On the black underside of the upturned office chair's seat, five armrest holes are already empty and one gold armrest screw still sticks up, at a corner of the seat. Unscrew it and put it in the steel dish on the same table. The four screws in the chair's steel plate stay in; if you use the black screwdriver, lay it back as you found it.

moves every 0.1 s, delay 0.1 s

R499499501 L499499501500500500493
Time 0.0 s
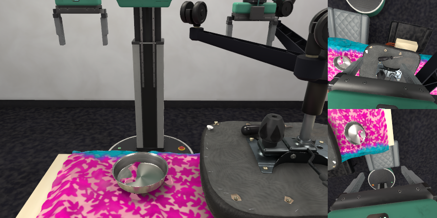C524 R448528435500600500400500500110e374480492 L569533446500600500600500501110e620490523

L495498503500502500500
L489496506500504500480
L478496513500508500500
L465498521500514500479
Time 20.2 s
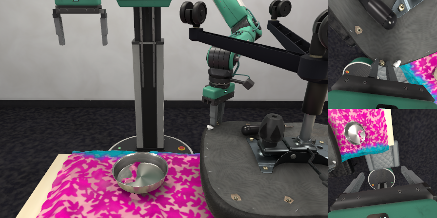C524 R447528435500600500400500500110e374480492 L549593441500600500422500437021e589530526

L500499501500550500487
L500499502500527500500
L500499501500499500500
L500499501500473500500
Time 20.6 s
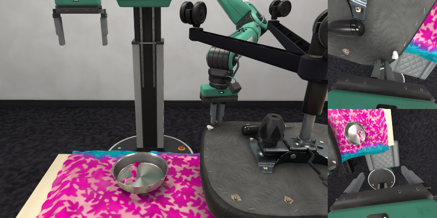C524 R447528435500600500400500500110e374480492 L549593441500600500401500487011e593525523

L500498501500455500500e487514506
L500498501499447500496
L500498501499446500500
L500498501500446500500
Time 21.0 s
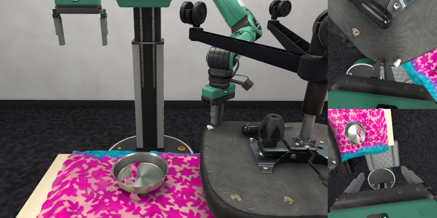C524 R447528435500600500400500500110e374480492 L549593441500600500431500428011e589530525

L500498501500446500500
L500498501500446500500
L500498501500446500500
L501498501500446500500
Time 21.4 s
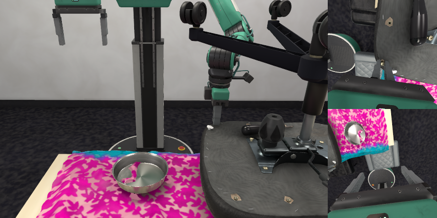C524 R447528435500600500400500500110e374480492 L549593441500600500495500400011e582536529

L500498501500447500500
L500498501500447500500
L500498501500447500500
L500497502500446500500
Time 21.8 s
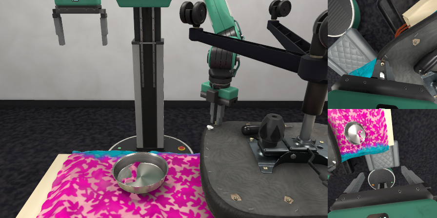C524 R447528435500600500400500500110e374480492 L549593441500600500576500435011e574541531

L500497501500446500500
L500498501500447500500e469508502
L500497501500446500500
L500497501500447500500
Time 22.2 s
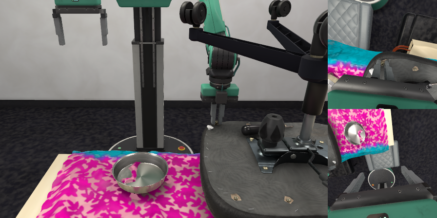C524 R447528435500600500400500500110e374480492 L549593441500600500599500512011e562546534

L500497501500447500500
L500497501499446500500
L500497501499446500500
L500497501500447500500
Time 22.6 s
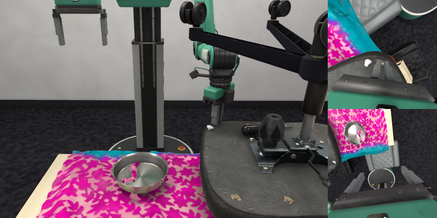C524 R447528435500600500400500500110e374480492 L549593441500600500559500581011e549548535

L500496501500447500500
L500496501500447500500
L500495500499446500500
L501495500499447499500e475493493
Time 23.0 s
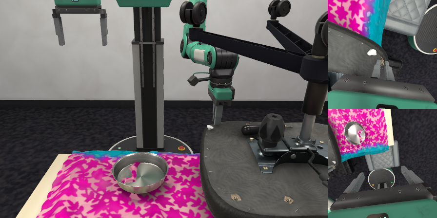C524 R447528435500600500400500500110e374480492 L549593441499600501482499598011e536547534

L501494500499450500500e478492492
L501495500500470500500e487494493
L501495500500490500500
hold
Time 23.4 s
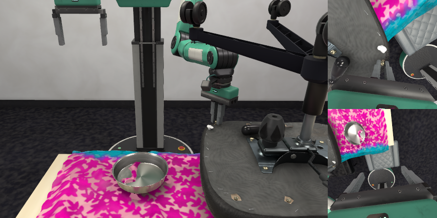C524 R447528435500600500400500500110e374480492 L549593441500600501432499573011e526545532

hold
L501496500499524499510
L500497500499547499500
L500497500500555500500
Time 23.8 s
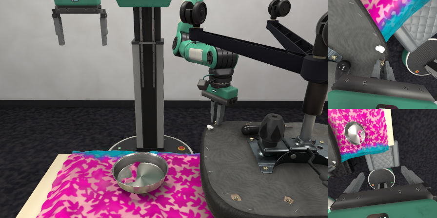C524 R447528435500600500400500500110e374480492 L549592441500600500449500586021e527546532

L500502502501555500500
L500502502500555500500e534503501
L500501502501555501500
L500500502501555501500
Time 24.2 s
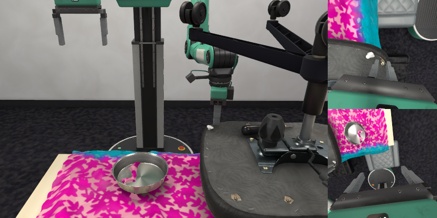C524 R447528435500600500400500500110e374480492 L549592441501600500530500595021e540548534

L500500501500554501500
L500499502500554500500
L500499502500554500500
L500499501501554501500
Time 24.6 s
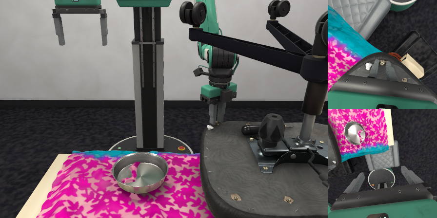C524 R447528435500600500400500500110e374480492 L549592441501600500586500551021e554547534

L500500501501555501500
L500500501500555500500
L500499501500554500500
L500498501500554500500
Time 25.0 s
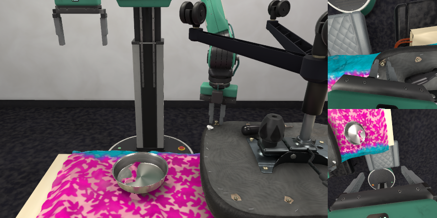C524 R447528435500600500400500500110e374480492 L549593441501600500592499461021e567544533

L500499501500554500500
L500499501500554501500
L500499502501554501500
L500499501500554500500
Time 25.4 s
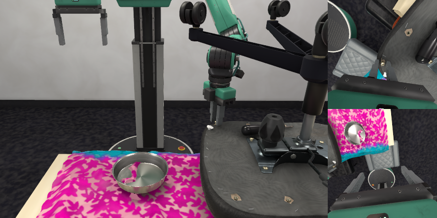C524 R447528435500600500400500500110e374480492 L549593441500600500534500406021e577539530

L500499501500554500500
L500499501500555500500
L500499501500554500500
L500498501500554500500
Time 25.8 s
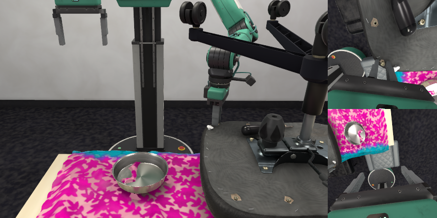C524 R447528435500600500400500500110e374480492 L549593441500600500462500407021e586533527

L500498501500554500500
L500499501500554501500e507489492
L500499501501549501487
L499499501500528500500
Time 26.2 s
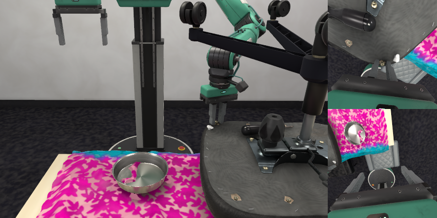C524 R447528435500600500400500500110e374480492 L549593441500600500404500473021e591527524

L499498501500500500500
L500498501500473500500
L500498501499455500500
L500498501499447500496
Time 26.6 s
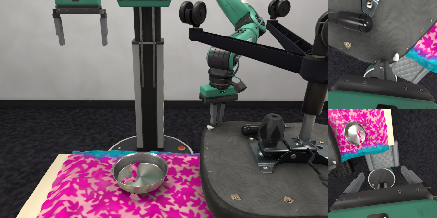C524 R447528435500600500400500500110e374480492 L549593441500600500408500462011e591526524

L500498501500446500500
L500498501500446500500
L501498501500446500500
L501498501500446500500
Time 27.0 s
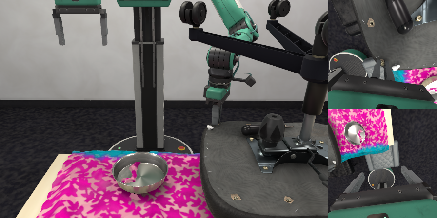C524 R447528435500600500400500500110e374480492 L549593441500600500465500406011e586532527

L501498501500447500500
L501498501500447500500e478514504
L501498501500446499500
L501498502500446499500
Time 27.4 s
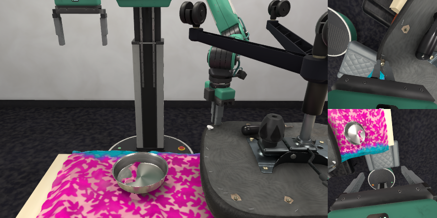C524 R447529435500600500400500500110e374480492 L549593441499600500545500410011e579538530

L501497502500447500500
L500497502500446500500
L500497502500446500500
L500497502500447500500
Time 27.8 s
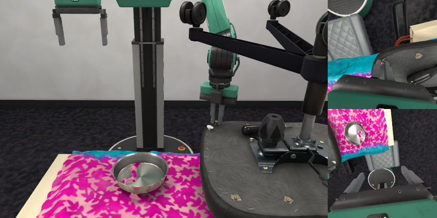C524 R447528435500600500400500500110e374480492 L549593441500600500596500472011e569543533

L500497502500447500500
L500497502500447500500
L500497502500447500500
L500497501500446500500
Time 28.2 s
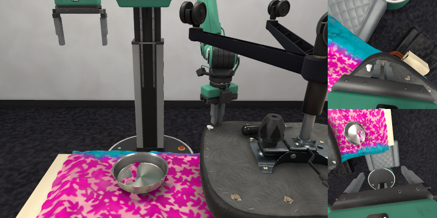C524 R447528435500600500400500500110e374480492 L549593441500600500587500550011e557547534

L500497501500446500500
L500496501499446500500
L500496501499447500500
L500496501500447500500
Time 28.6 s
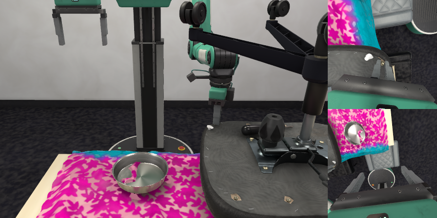C524 R447528435500600500400500500110e374480492 L549593441500600500533500595011e543548534

L500495500500446500500
L500494500499446500500
L500494500499450500500
L500494500499469499500
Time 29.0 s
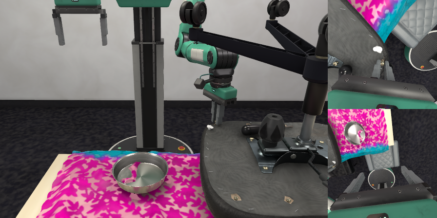C524 R447528435500600500400500500110e374480492 L549593441500600501453499589011e530546533

hold
L501495500499499500500
hold
L500496500500504500510
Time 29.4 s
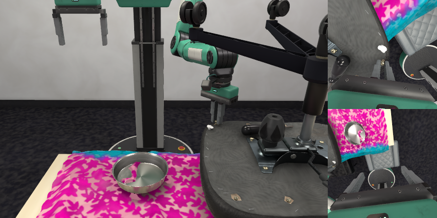C524 R447528435500600500400500500110e374480492 L549592441500600500431500572011e525545532

L500496500500523500500e517502499
L500497500500544500500
L500498500500554500500
L500498500500556500500
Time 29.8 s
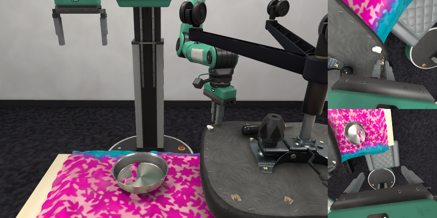C524 R447528435500600500400500500110e374480492 L549592441500600501467500594015e531546533

L500500502500557500500
L500501502500555501500
L500501502501555501500
L500500502501555500500
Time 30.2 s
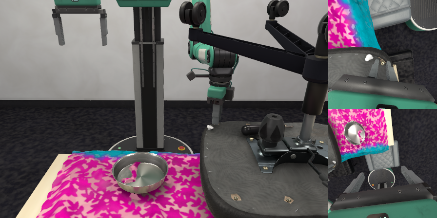C524 R447528435500600500400500500110e374480492 L549592441500600500549500587021e544548534

L500499501500554500500
L500499501500554501500
L500500502501554501500
L500500502501555500500
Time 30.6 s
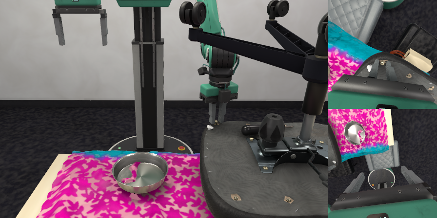C524 R447528435500600500400500500110e374480492 L549592441500600500594500533021e557547534

L500499501500554500500
L500499501500554501500
L500499501500554501500
L500499501500554500500
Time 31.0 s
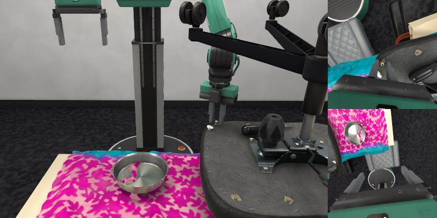C524 R447528435500600500400500500110e374480492 L549592441500600500583500444021e569543532

L500498501500555500500
L500499501500554500500
L500499501500554500500
L500499501500555500500
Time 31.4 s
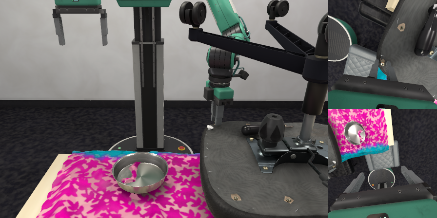C524 R447528435500600500400500500110e374480492 L549592441500600500524500403021e580537530

L500499501500555500500
L500499501501554500500
L500498501501554500500
L500499501500554501500
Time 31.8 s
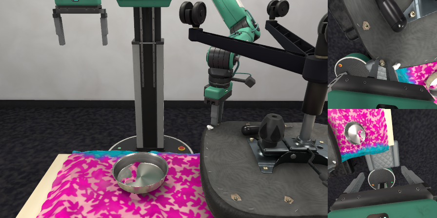C524 R447528435500600500400500500110e374480492 L549592441501600500436501423021e587531526

L500499501500554501500
L500499501500550500486
L499499502500527500500
L500498501500500500500
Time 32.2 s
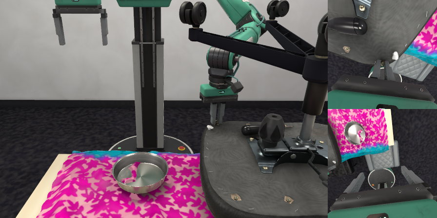C524 R447528435500600500400500500110e374480492 L549592441500600500401500486012e592525523

L500498501500473500500
L500498501500455500500
L500498501499447500500e485515507
L500498501499446500500
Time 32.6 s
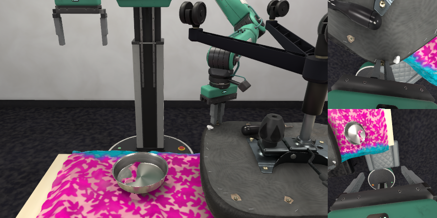C524 R447528435500600500400500500110e374480492 L549592441500600500417500444012e591527524

L500498501500446500500
L500498501500446500500
L500498501500446500500
L500498501500447500500
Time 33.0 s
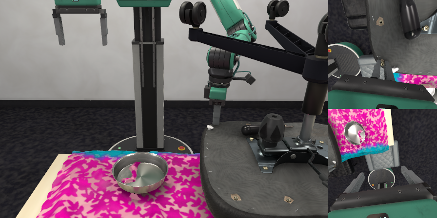C524 R447528435500600500400500500110e374480492 L549592441500600500485500401012e585534528

L500498501500447500500
L500497501500446500500
L501497502500446500500
L500497501500447500500
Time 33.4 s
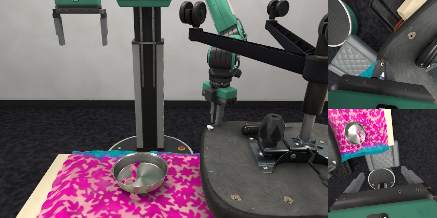C524 R447528435500600500400500500110e374480492 L549592441500600500562500421012e577539530

L500497501500446500500
L500497501500447500500
L500497501500447500500
L500497501500447500500
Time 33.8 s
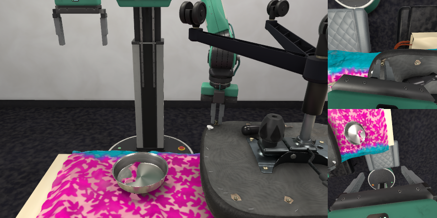C524 R447528435500600500400500500110e374480492 L549592441500600500600500491012e567544533

L500497501499446500500
L500497501499447500500
L500497501500446500500
L500497501500447500500
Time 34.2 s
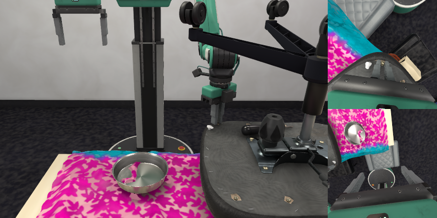C524 R447528435500600500400500500110e374480492 L549593441500600500575500566012e555547535

L500496501500446500500
L500496501499446500500
L500496501499447500500
L500495501500447500500
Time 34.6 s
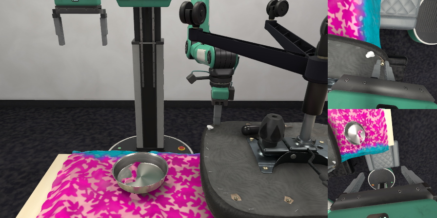C524 R447528435500600500400500500110e374480492 L549593441500600500502500600012e541548534

L500494500500447500500
L501494500499450500500
L501494500499469499500
L501495500500490499500
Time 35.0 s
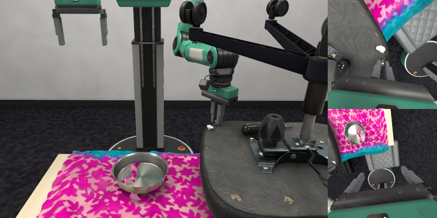C524 R447528435500600500400500500110e374480492 L549592441499600500434499575012e528545532

hold
hold
L500496500499524500510
L500497500499547500500
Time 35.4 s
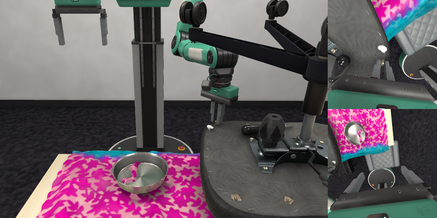C524 R447528435500600500400500500110e374480492 L549592441500600501434499575012e526545532

L501500501500555500500e533506503
L500502502501556500500
L500501502501555500500
L500501502500554501500
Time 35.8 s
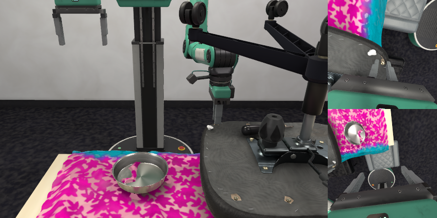C524 R447528435500600500400500500110e374480492 L549592441501600500510500600022e538547534

L500500502500555501500
L500500502501554500500
L500499501501554500500
L500499501500554501500
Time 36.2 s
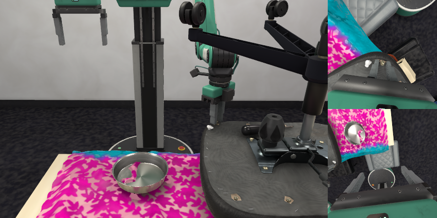C524 R447528435500600500400500500110e374480492 L549592441501600500574499568022e551547534

L500500501500554501500
L500500501500554500500
L500499501501554500500
L500498501501554500500
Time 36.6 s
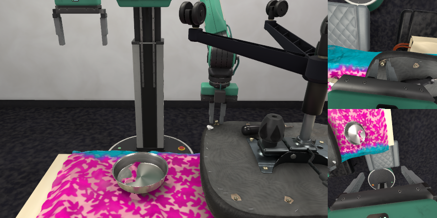C524 R447528435500600500400500500110e374480492 L549592441500600500600500491022e564545534

L500499501500554500500
L500499501500554501500
L500498501500555501500
L500499502500554500500
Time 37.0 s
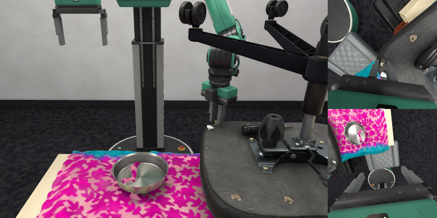C524 R447528435500600500400500500110e374480492 L549592441500600500552500415022e575540531

L500499501500554500500
L500499501501554500500
L500499501500554500500
L500499501500554501500
